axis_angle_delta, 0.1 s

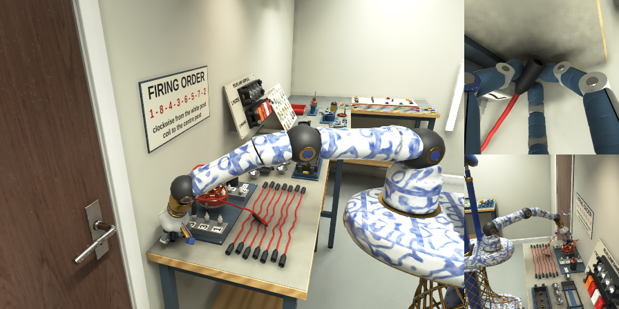R 752 207 28, 45 -25 -86, 80 54 26, 19, tips 0 -29 147, 11 -1 144, -12 -1 145. Base. Camera 271 894 623, 32 -87 -37, -94 -34 -3

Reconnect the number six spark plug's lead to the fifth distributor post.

position: -0.2 -0.3 2.5; rotation: 0.74 0.50 0.46 0.6; gripper: 0.4; thumb: 0.0 0.7 -0.2; index: -0.1 -0.5 -0.2; middle: 0.1 -0.3 -0.1
base: 0.0 0.0 0.0
